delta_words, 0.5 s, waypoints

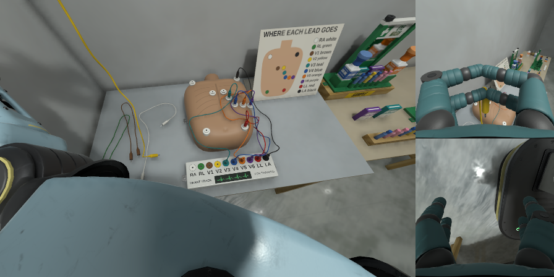R 241 930 -258, -1 100 -5, -96 0 28, 112, tips 19 -66 131, 19 66 131, -19 66 131, -19 -66 131. L -193 -106 289, 66 13 74, 74 1 -67, 0, tips 19 2 108, 19 -7 111, -19 -4 106, -19 9 106. Base. Head 20 62. Camera 1359, 0 88 47, 100 0 0

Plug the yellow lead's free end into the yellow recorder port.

R right 0t500500500i500500500m500500500r500500500 L down 3 tipaway 0 open 1t500485487i500523475m500515484r500486487 B500500500 E499500
